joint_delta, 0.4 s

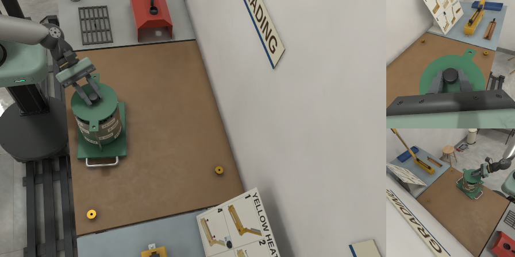R joints 11 37 84 126 70 -55 106, 406 407 241, 69 42 -59, 51 -86 0, 31. Torso joints 505. Base. Camera 1002 479 1149, -42 22 -88, 23 96 13

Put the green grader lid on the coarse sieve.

R489506486505484494512490
